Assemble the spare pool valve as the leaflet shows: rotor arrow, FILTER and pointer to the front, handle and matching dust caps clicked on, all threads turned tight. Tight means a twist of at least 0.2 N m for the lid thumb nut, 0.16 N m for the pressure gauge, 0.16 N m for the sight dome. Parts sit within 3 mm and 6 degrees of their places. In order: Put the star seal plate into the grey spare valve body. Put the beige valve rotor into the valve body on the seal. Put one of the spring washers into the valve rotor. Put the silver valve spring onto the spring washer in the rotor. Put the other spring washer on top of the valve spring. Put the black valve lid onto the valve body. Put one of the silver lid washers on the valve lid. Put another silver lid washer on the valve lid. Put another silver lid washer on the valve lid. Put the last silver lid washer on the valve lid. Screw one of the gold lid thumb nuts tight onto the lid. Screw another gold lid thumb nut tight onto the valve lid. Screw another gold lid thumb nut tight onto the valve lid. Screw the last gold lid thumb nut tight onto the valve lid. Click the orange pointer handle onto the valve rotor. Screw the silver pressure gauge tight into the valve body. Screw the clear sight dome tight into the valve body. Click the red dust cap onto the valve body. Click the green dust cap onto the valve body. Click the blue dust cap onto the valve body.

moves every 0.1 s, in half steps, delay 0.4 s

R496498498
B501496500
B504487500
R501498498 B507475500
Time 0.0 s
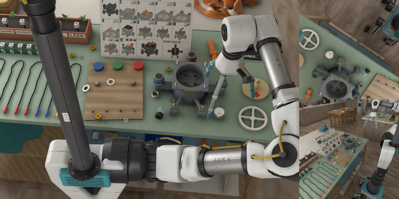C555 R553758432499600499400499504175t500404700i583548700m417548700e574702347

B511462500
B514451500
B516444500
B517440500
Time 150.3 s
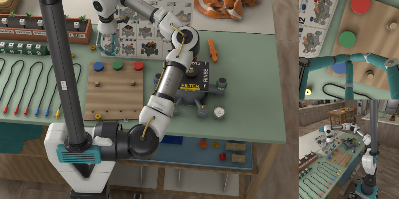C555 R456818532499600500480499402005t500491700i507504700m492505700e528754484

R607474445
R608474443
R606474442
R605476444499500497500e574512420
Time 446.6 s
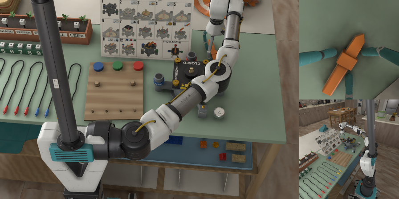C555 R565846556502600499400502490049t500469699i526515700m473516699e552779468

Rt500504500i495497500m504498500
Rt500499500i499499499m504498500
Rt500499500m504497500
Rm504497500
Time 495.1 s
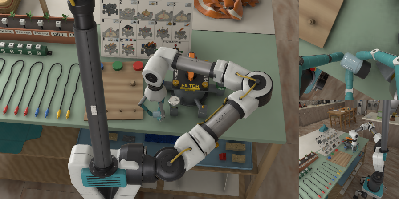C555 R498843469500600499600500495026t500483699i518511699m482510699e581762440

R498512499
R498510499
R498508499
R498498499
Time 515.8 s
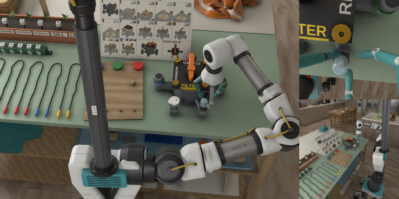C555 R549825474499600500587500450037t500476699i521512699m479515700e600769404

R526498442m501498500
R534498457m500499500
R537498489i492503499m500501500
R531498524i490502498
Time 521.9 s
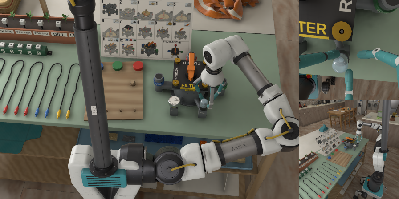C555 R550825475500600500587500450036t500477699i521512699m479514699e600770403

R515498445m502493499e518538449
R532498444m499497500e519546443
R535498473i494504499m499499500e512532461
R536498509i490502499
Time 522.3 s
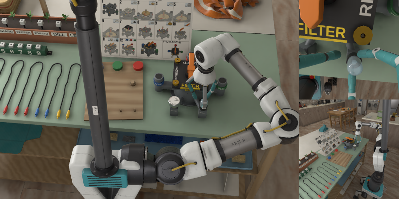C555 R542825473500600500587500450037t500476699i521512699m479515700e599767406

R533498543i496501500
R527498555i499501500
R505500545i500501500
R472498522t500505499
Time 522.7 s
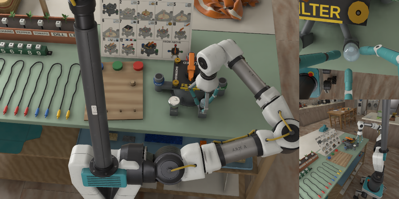C555 R548825467500600500587501450037t500474700i522512699m479512699e601772399

R450496502t500501499
R446496492
R473498482t500499500m499494500
R500496478
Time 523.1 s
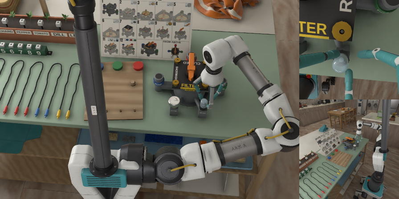C555 R550825474500600500587500450036t500476700i521512699m479512699e600769403

R516498481m501493499
Rm500497500
R504498495m499499500
hold
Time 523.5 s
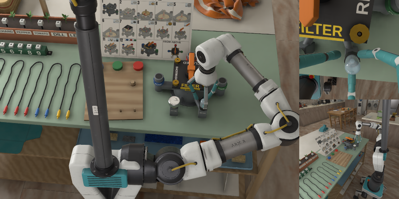C555 R544825473500600500587500450037t500476699i521512699m478515700e599768405

Rm500501500
hold
R497498488
R498498468
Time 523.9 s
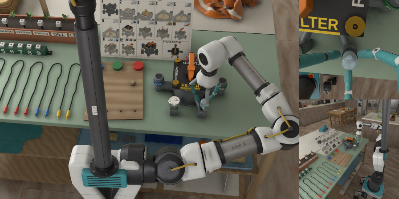C555 R546825471500600500587500450036t500475699i521512699m479512699e600770403

R505496467
R518496486
R526496519
R530498543
R518498546t500505499e491482522
R487500531t500507499
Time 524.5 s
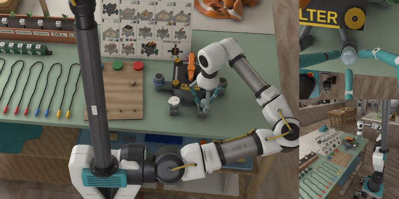C555 R547825468500600500587500450036t500475699i521512699m479512699e601772400

R454496513
R435496502t500501500
R444496488t500499500
R470498470m496487500
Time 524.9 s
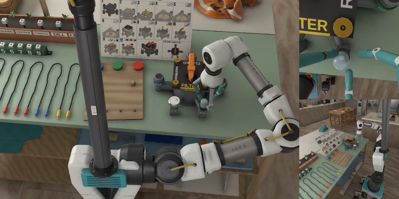C555 R551825474500600500587500450036t500475699i521512699m479512699e600770403

R500498453m502489499
R526498442m501498500
R534498457m501501500
R537498489i492503499
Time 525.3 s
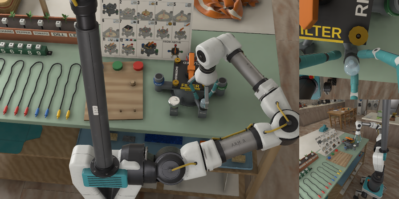C555 R542825473500600500587500450037t500476699i521512699m478513700e599767406

R533498527i492501499
R533498552i498500500
R518498553i500501500e490476524
R488500534t500507499e491476527
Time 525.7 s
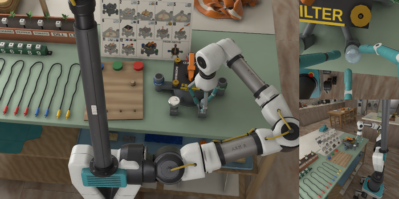C555 R546825467500600501587500450037t500476699i523512700m479511700e601773399

R454496513
R435496502t500501500
R443496490t500499500
R468496469m495487500
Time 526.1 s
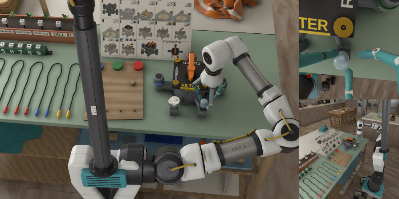C555 R550825474500600500587500450036t500476699i521512699m479512700e600770402

R499496453m499484499
R524498441m501497499
R536498458m501501500
R538500490i491502499
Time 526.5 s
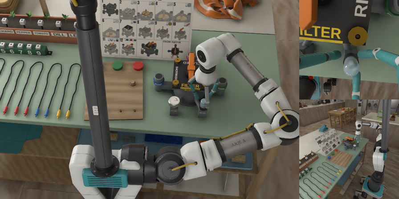C555 R543825474500600500587500450039t500476699i521513699m477518700e599767406

R536498526i491501499
R533498552i498500500
R518498553i500501500
R488500534t500507499e488474530
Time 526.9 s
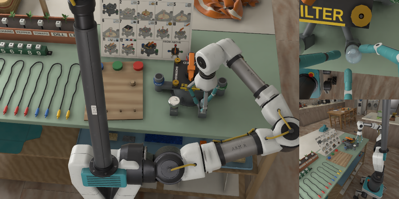C555 R546825467500600501587500450037t500476699i524513700m479511699e601772399

R454498513e487470531
R435496502t500501500
R444496488t500499500
R468496469m496487499
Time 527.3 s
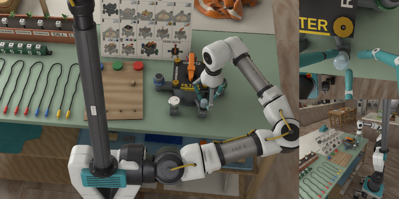C555 R551825474500600500587500450036t500475700i520512699m479512700e600770403

R499496453m499485498
R524498442m501497499
R534498457m500501501
R538498490i492503499
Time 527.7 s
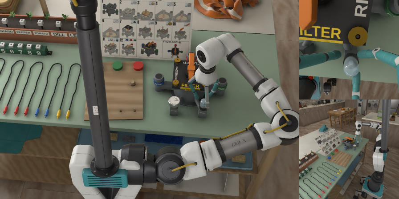C555 R542825473500600500587500450037t500476699i521512699m478514700e599766406

R536498526i490502499
R533498552i498501500
R518498553i500501500
R488500534t500507499
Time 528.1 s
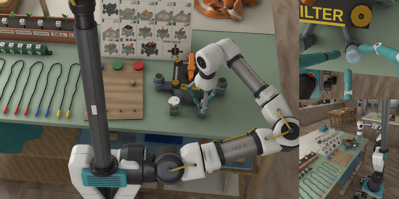C555 R547825467500600501587500450037t500476699i523512699m478512700e601772399

R456498512
R444496497t500501500
R458496486t500499500m499495499
R488496479m499493499
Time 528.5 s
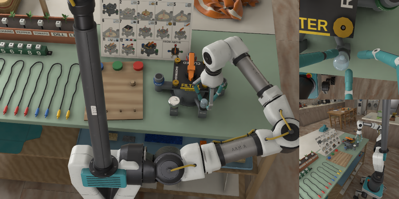C555 R551825474500600500587500450037t500475700i521513699m478512700e600770403

R510496478m502491498
R517498484m501497500
R509498491m500498500
Rm500501500
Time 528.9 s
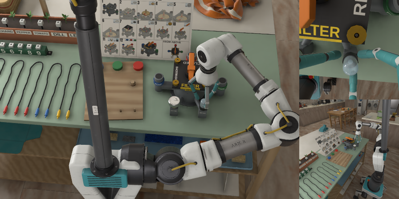C555 R544825473500600500587500450038t500476699i521512699m477515700e599768405

Rm500501500
hold
R498498495
R499496479
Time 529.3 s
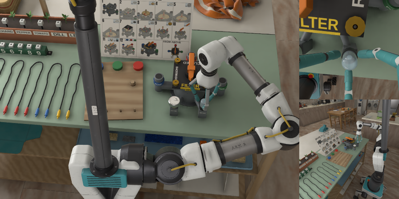C555 R546825471500600500587500450036t500476699i521512699m479511699e600770403

R500496464
R511496477e503510475
R521496502
R528498534
R527498549
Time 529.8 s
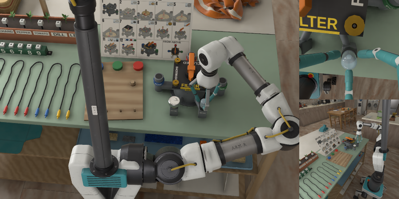C555 R547825470500600500587500450036t500476699i521512699m479512699e601771401

R504498542t500507499
R471498524t500507499
R442496505t500502499
R435496497t500499500
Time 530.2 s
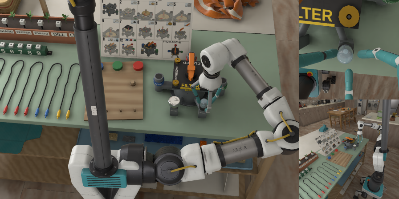C555 R550825472500600500587500450039t500471700i521512699m479512699e601771401

R455496478m498494500
R483498461m500489500
R515498445m501493499
R532498444m500497500
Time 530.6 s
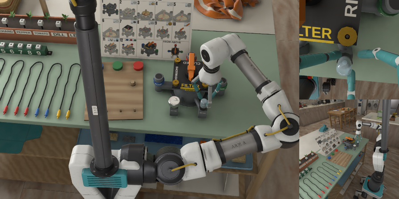C555 R545825474500600500587500450040t500477699i521512699m481525700e599767406

R537498474i493503500m499499500
R536498509i490502499
R533498543m500501500
R528498556i499500500e491480522
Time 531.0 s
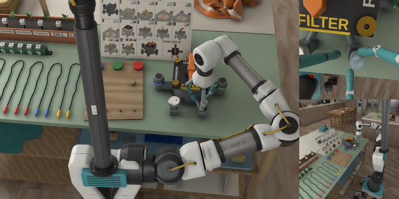C555 R545825468500600501587500450040t500476699i530510700m479511699e601771401

R505500545t500506499i501500500
R471498524t500506499
R442496505t500502500
R435498497t500499500
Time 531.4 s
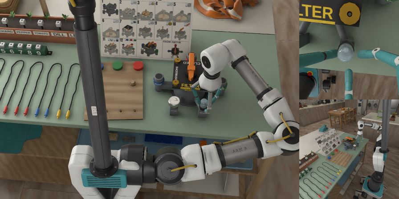C555 R549825470500600500587500451039t500470700i520512699m479512699e601771401

R457498479500500500500t500499500m499494500
R485496462
R515496447m501494499
R532496444m499497500
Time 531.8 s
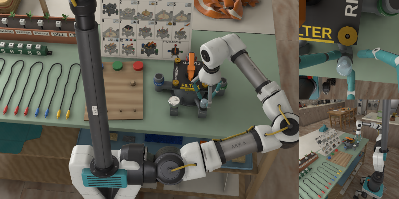C555 R545825474500600500587500450040t500477699i521512699m480525700e599767406

R535498473m499499500
R536498509i490502499
R533498543i496500500
R528500556i499500500
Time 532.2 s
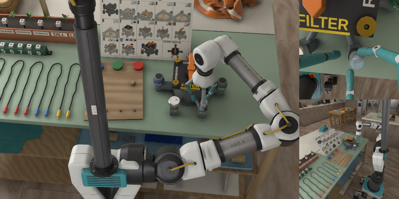C555 R544825469500600500587500450040t500476699i529508700m479512699e600770401

R505500545t500506499
R471498524t500506499i501500500e490478529
R442496505t500501500e489470528
R436496495e490476526
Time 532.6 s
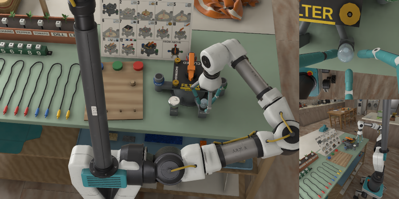C555 R550825472500600500587500451038t500471700i520512700m479512699e601771401

R457496479t500499500m499494500e498496504
R485496462m500487499e510520476
R515498447e518536449
R532498444m500498500
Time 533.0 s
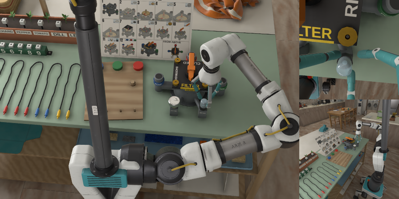C555 R546826474500600499587499450039t500476699i521512700m481523700e599767406

R535498473i494503499m501501500
R536498509i490502498
R533496543i497500499m500501500
R529498554i499500500
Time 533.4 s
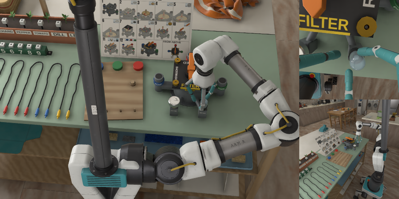C555 R544825469500600500587500450040t500476699i529508700m478511699e600770401

R505498545t500506499
R473500523t500506499i501500501
R447496503t500502500
R447496490t500499500
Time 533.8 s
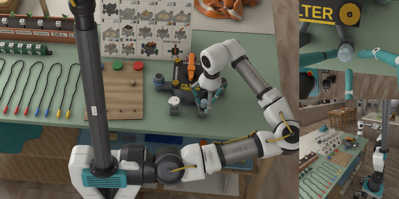C555 R550825472500600500587500451039t500471700i520512699m479512699e601771401

R473496482t500499500m499494500
R502498479m501491499
R518498482m502494499
Rm500498500
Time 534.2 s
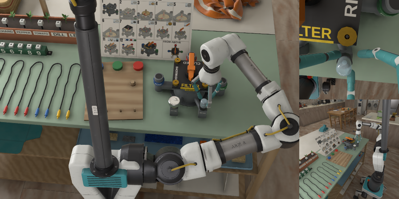C555 R547825474500600499587499450038t500477699i521512700m481521700e599768406

hold
Rm500501500
Rm500501500
hold
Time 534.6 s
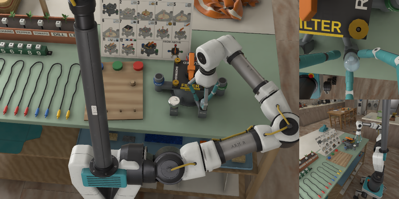C555 R546825472500600500587500450036t500476699i522512700m479511699e600770403

R497498488
R496496467
R503496466
R515496487
R526496519e500500496
R532498544e497490512
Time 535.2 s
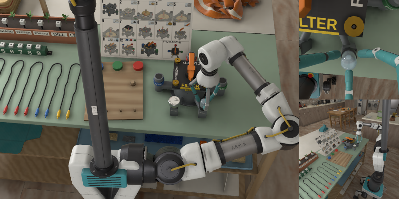C555 R547825470500600500587500450036t500476699i522512700m479512699e600770402

R517498548e494484522
R486500533t500507499e491478527
R454498513
R435496502t500501500
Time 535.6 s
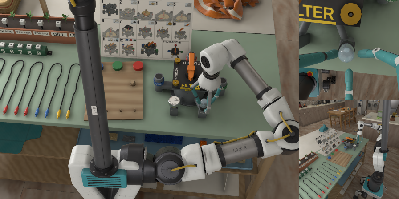C555 R549825469500600500587500451040t500470700i522512700m479512699e601771400

R444496488t500499500
R470496470m499492500
R502496454m502490499
R526496442m500497500
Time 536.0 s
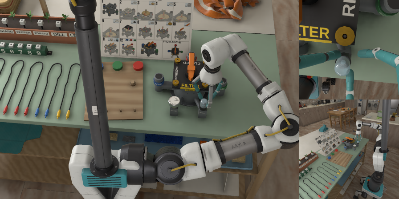C555 R546825474500600499587499450039t500477699i522512700m482523700e599767405

R534498457i496503499m500499500
R537498489i491503499
R533498527i491501498m500501500
R533498552i498500500
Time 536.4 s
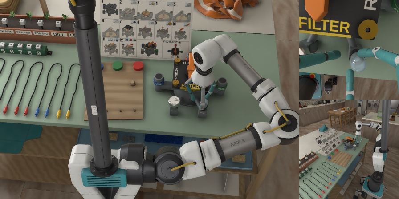C555 R543825470500600500587500450039t500476699i528508700m479511700e600769402

R518500553i500501500
R488500534t500507499
R454498513i501500500e487472531
R435496502t500501500
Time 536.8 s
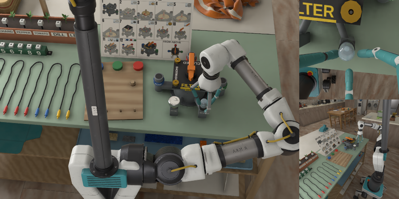C555 R548825469500600500587500451038t500471700i520512699m479512700e601771400

R444496488t500499500
R470496470m497487499
R501496452m502489498
R526496442m501498500
